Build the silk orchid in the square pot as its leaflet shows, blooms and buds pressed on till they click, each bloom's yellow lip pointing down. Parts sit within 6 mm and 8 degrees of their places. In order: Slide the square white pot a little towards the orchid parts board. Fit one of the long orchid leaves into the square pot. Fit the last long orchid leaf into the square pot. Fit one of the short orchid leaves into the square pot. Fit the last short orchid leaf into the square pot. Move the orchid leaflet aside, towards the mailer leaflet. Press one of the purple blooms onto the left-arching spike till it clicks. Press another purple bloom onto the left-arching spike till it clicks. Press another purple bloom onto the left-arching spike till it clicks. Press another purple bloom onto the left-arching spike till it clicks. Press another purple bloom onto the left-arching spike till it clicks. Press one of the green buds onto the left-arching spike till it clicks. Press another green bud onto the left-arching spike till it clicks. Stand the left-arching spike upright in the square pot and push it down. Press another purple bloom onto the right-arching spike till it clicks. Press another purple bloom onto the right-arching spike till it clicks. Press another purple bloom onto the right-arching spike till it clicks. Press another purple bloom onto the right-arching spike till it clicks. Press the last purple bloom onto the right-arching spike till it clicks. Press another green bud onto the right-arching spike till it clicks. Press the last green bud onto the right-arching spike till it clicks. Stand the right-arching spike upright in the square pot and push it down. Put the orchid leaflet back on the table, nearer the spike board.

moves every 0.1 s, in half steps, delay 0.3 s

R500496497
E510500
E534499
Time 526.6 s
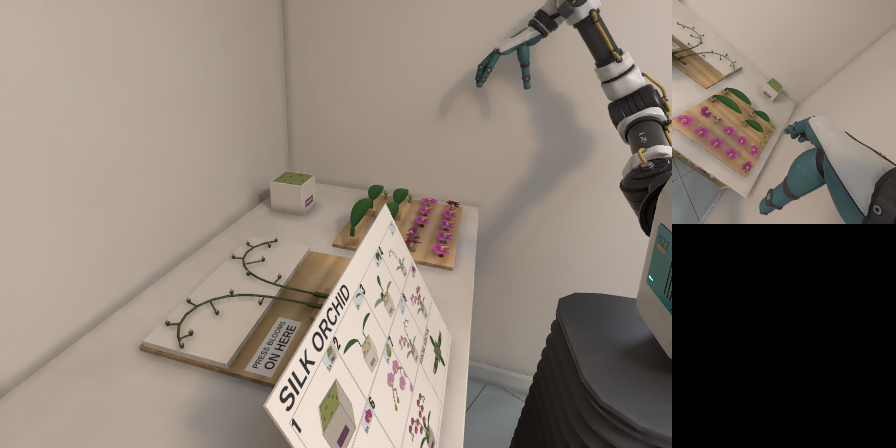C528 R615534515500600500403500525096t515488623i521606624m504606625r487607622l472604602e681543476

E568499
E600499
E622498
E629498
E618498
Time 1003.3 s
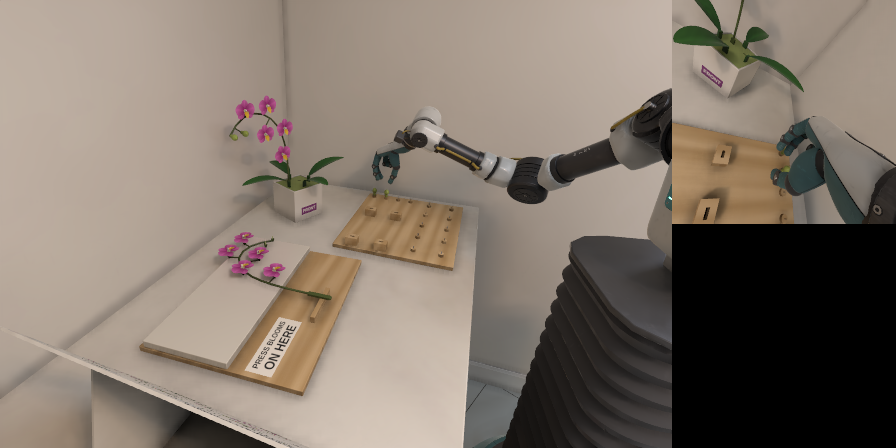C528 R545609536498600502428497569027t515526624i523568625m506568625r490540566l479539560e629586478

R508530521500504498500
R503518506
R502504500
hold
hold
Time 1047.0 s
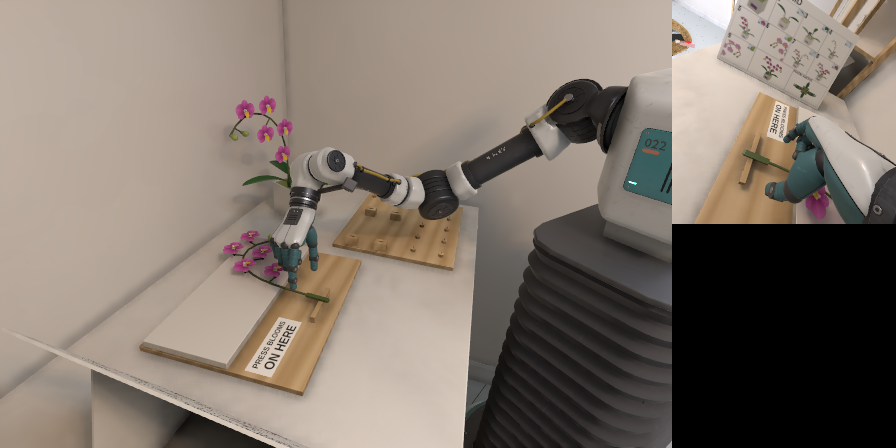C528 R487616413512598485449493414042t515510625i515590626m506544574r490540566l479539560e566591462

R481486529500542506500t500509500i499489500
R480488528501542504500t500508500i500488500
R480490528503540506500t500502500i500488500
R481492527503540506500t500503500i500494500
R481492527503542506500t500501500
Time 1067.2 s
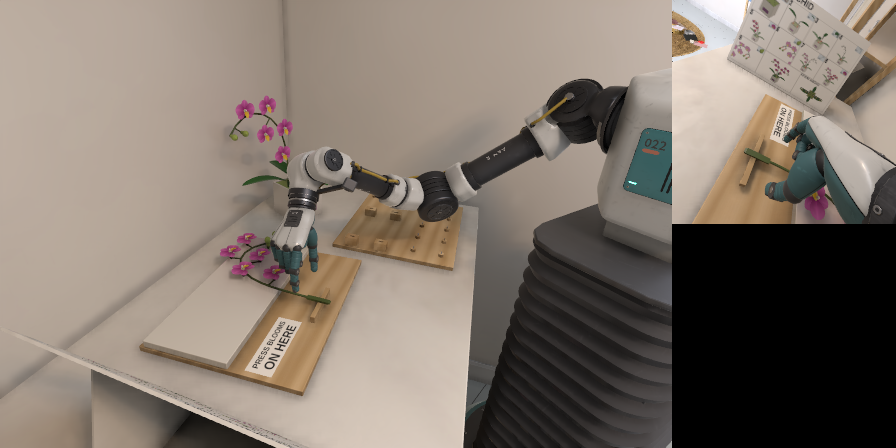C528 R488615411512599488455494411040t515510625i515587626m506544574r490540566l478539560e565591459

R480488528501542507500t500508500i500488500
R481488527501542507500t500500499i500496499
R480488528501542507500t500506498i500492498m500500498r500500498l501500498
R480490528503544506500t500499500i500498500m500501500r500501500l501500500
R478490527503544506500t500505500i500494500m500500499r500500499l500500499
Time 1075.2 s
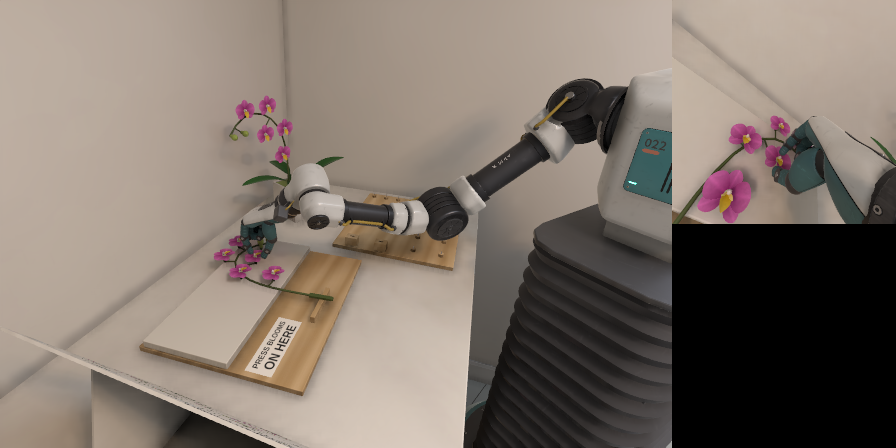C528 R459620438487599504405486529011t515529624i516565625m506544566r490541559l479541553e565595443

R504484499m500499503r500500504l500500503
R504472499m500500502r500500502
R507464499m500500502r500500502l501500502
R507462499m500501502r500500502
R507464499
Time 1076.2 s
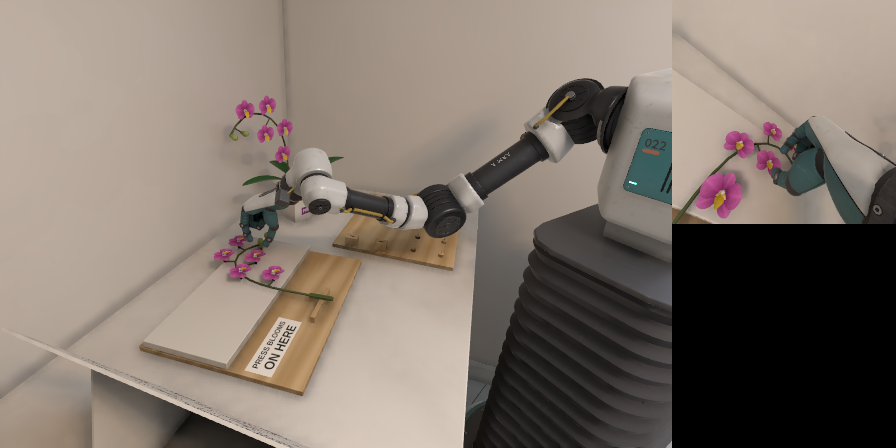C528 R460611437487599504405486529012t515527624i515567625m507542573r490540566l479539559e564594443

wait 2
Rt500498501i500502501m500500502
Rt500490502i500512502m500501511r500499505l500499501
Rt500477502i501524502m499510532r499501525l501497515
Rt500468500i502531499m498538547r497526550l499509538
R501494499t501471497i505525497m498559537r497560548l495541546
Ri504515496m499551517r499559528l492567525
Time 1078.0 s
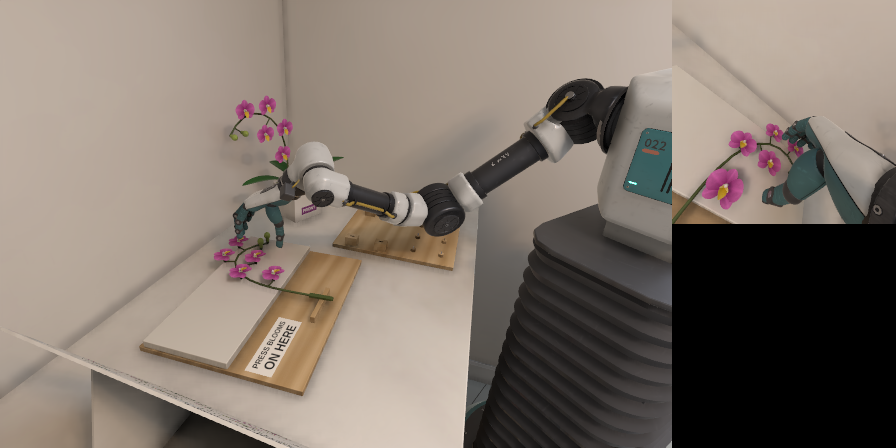C528 R462609435488599502402488518075t516502625i521591626m504593625r487593622l473593608e565594447

R530496476494460491500t500510500i500489500m500488500r500488500l500488500
R529496475493460493500t500509500i500487500m500488500r500488500l500495500
R530498473493460493500t500509500i500494500m500494500r500495500l500495500
R531500475494458494500t500509500i500494500m500494500r500495500l500496500
R530500476496458493500t500504500r500497500
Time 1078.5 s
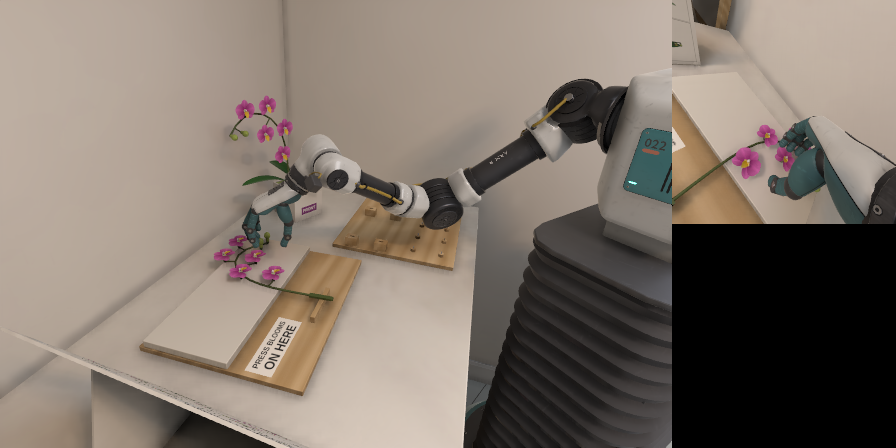C528 R469608429496600495401495484039t515519625i521573626m504573626r487573622l472572609e566594456

R529500475494460491500m500499499r500497500
R529500475494460491500t501506498i500496499m500497499
R529502475493460493500t500502500i500499500m500499500
R529502475493458493500
R529504475494458491500
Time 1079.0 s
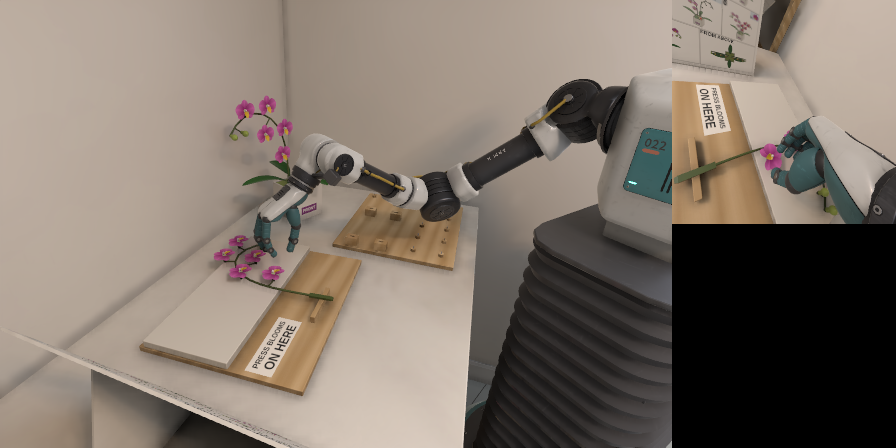C528 R476609423505599490413500451023t515527625i521565626m504566625r487566622l472567609e566591460

R529504475496458493500t500499500i500501500
R530506473496460493500
R529508472493460493500
R530512473494460491500
R530512473494458491500
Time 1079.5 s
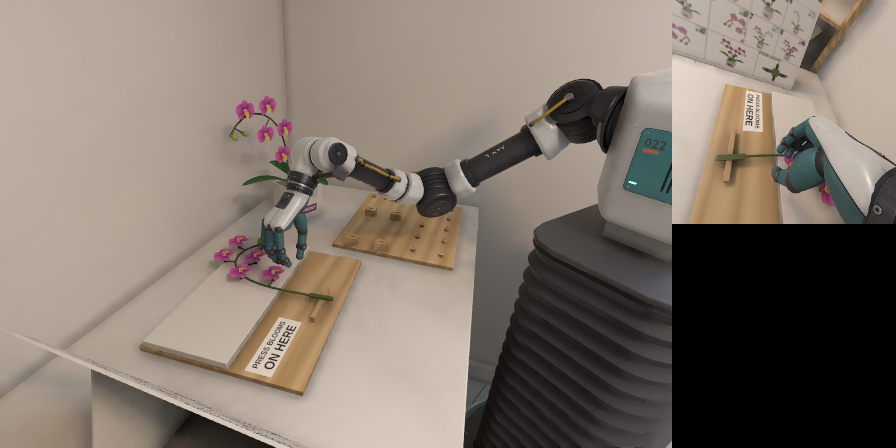C528 R484611416516598490438502421020t515529624i521565626m504565625r487566622l472567609e563589459

R529516475496462493500
R524518476494466494500
R520522483496474496500
R516522487497480497500
R510520493500488497500
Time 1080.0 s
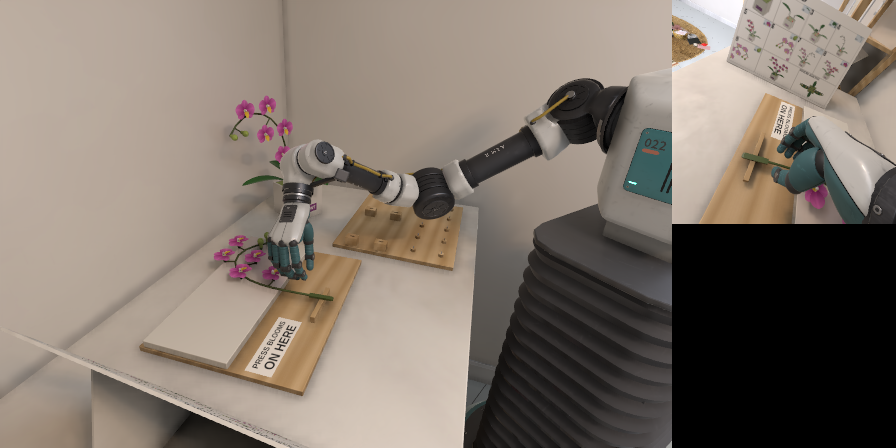C528 R490615410524597492465501406021t515529624i521565626m504565625r487566622l472567609e560588452

hold
hold
R503496500
hold
R503498500
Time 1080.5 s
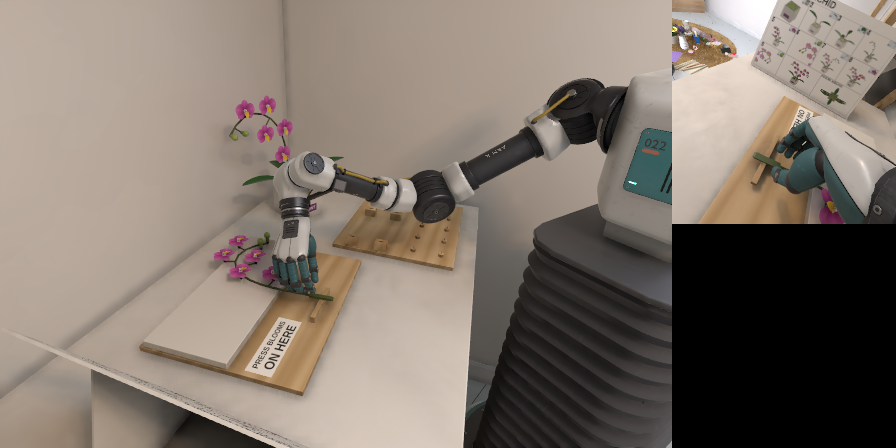C528 R492620408528596493477500403021t515529624i521565626m504565625r487566622l472567609e559587449

R503506500
R503516497
R503524497500500503500
R501524499
R503520500
R501514499
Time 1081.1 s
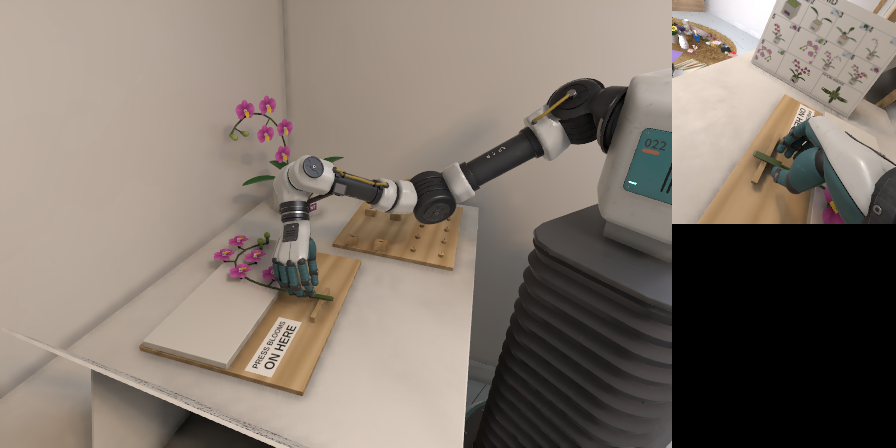C528 R492623408527596493477500403021t515529624i521565626m504565625r487566622l472567609e560588448

hold
hold
hold
Rt500505500i500494500m500495500r500495500l500495500
hold
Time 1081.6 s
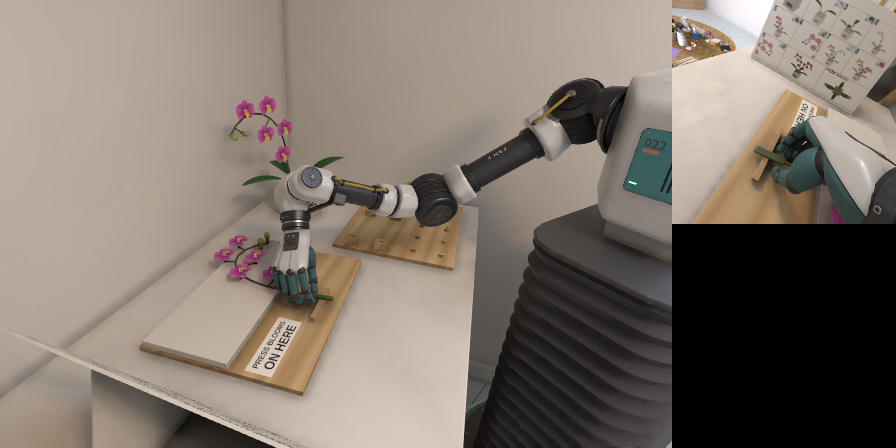C528 R492627408526596493477500403021t515529624i521565626m504565625r487566622l472567609e560589448

Rt500505500i500494500m500495500r500495500l500495500
Rt500504500i500494500m500495500r500495500l500495500
Rt500504500i500494500m500495500r500495500l500495500
Rt500504500m500495500r500495500l500495500
Rt500499500i500499499m500495500r500495500l500495500
Rt500504499i500495499m500499500r500492500l500493500
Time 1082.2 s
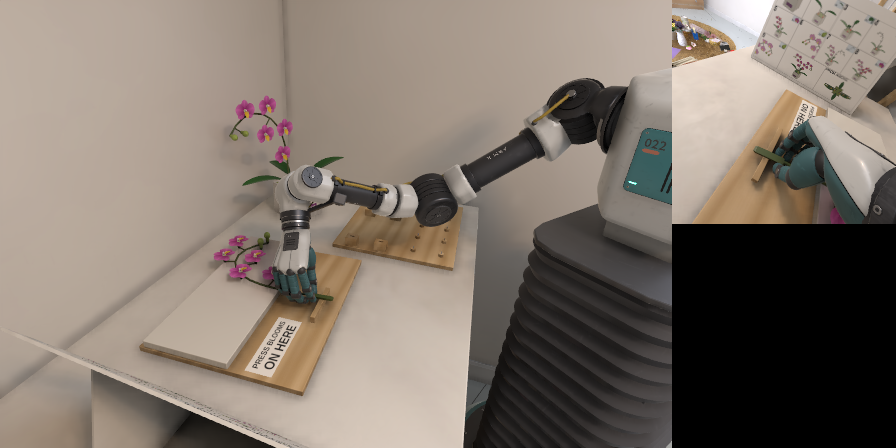C528 R492627408526596493477500403007t515534625i521557626m504557625r487557622l472559609e560589448

R503498500t501510497i500492498m500499499r500494500
Rt501515495i499490497m500499498
Rt501513496i499492497l501499500
Rr501498499
hold
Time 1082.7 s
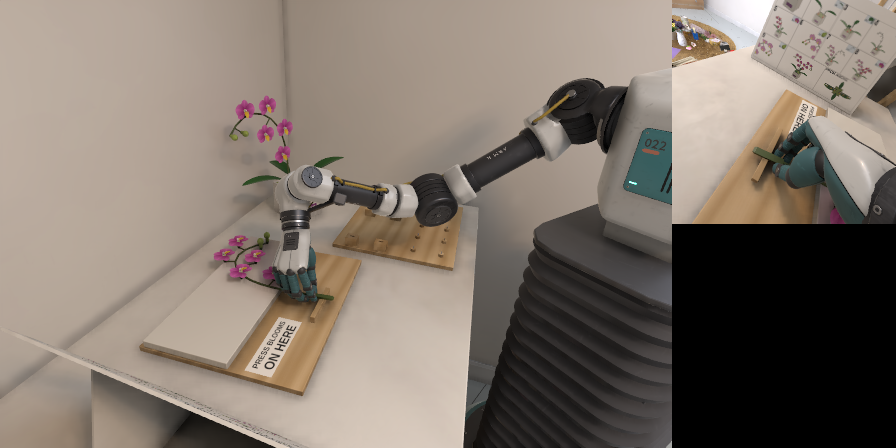C528 R492627408526596493477500403004t515535625i521555627m504553625r487550622l472551609e560589448

hold
R504484499t501513496i500491497r500498499
R504472499
R503462500l500499500
R503460500t501514496
R503460500r501497499
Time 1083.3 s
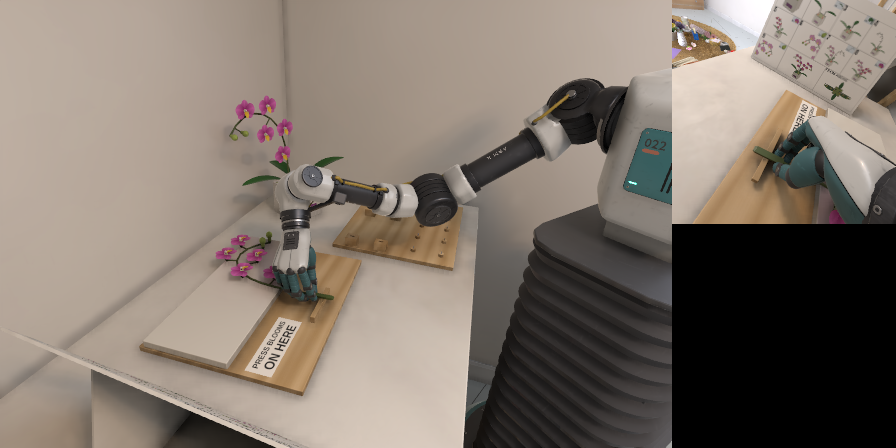C528 R492625408526596494477500403004t515535625i522555626m504553624r487550622l472551610e560589448

R503464500t501514495
R501470499t501515495i499490496
R501478499
hold
R503492500r500497498
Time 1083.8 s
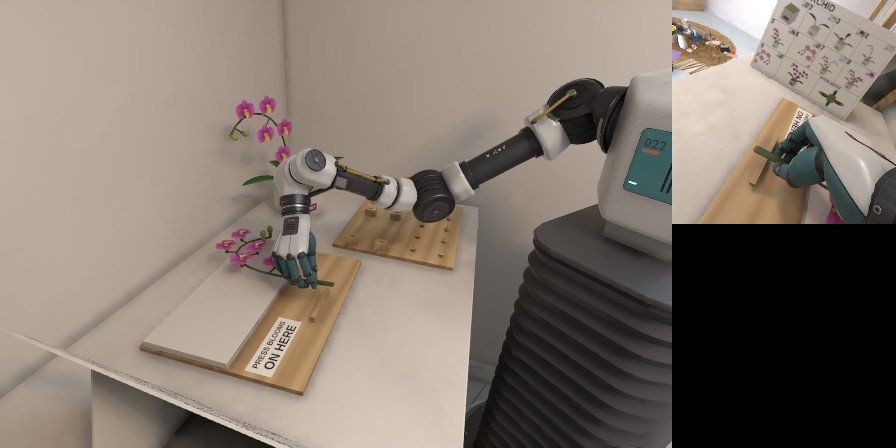C528 R492617408526596493477500403004t516535625i522555626m504553624r488550622l472550610e559587449

hold
Rt501516495
hold
R504482499501500501500
R504456501501500504500
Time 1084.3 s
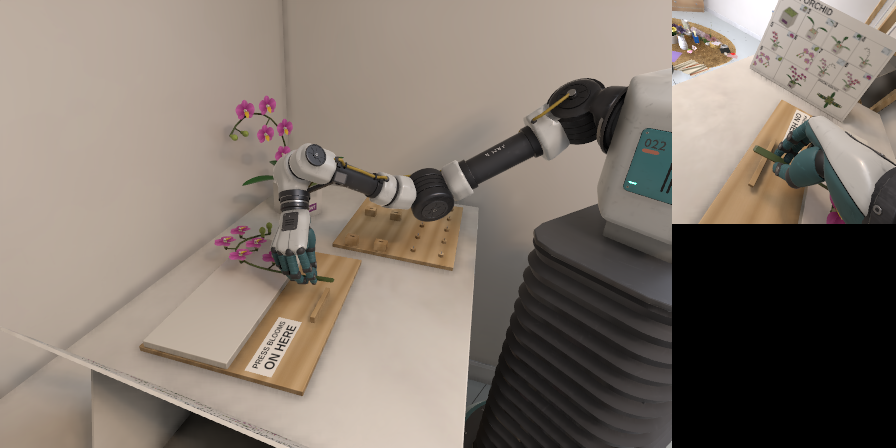C528 R492616408527596493477500403004t516535625i522555626m504553624r487550622l472550610e559587449

R503426506504500513500
R503406514510504524500
R503404520512506533500
R503418523514506537500
R500436523514506537500
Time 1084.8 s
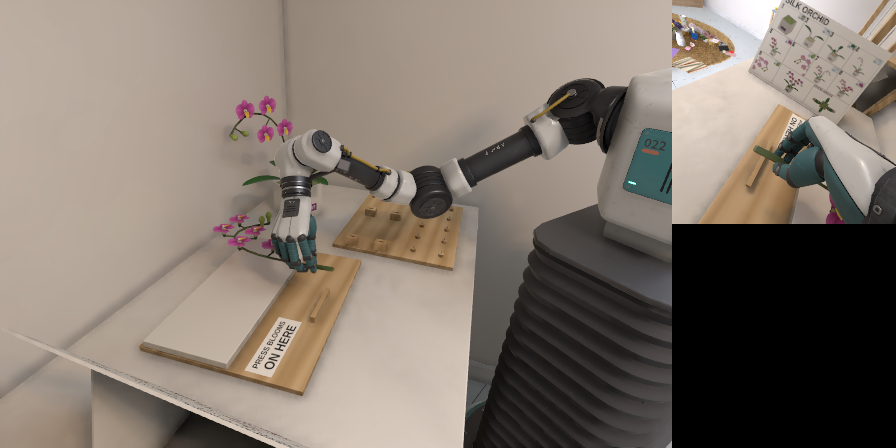C528 R492604410519598496476501403004t515535625i522555626m504553624r487550622l472550610e558585452

R500448523515506538500
R501458521515504538500
R501462521515504538500
R503466523515506538500
R503468523514506540500
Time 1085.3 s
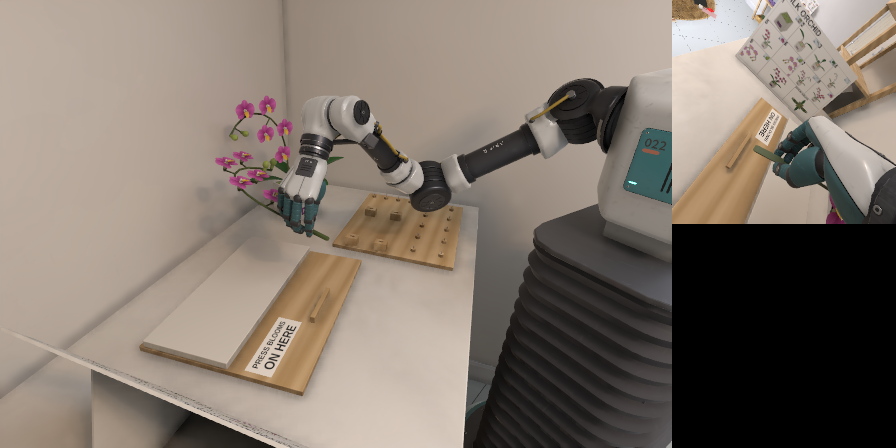C528 R490589416487599508470504405004t516536625i522556626m504553624r487550622l472550610e561586460

R501474521515506538500
R500476523515506538500
R500480523515506538500
R500482523516506540500t500515494i498489496
R501484521517504540500
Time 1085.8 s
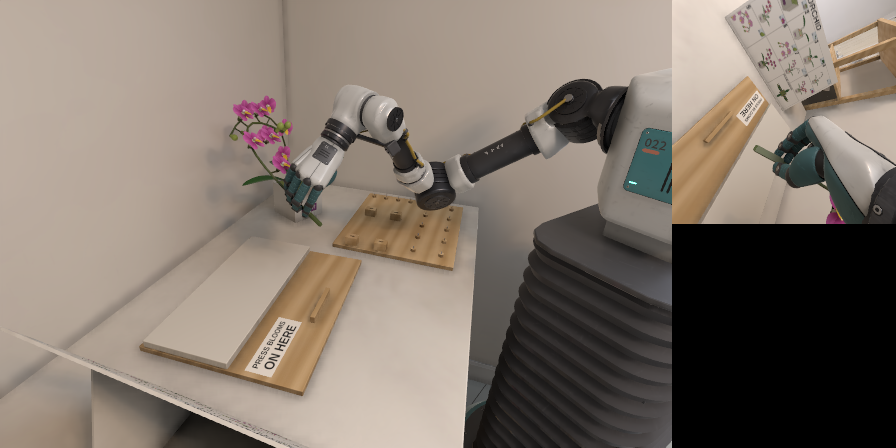C528 R488582423454586522463504407004t516536625i522556626m504553624r487550622l472550610e566589467

R500486520514504540500
R500488523514506540500
R498490524515506538500
R498492521514506537500
R498494516512504533500
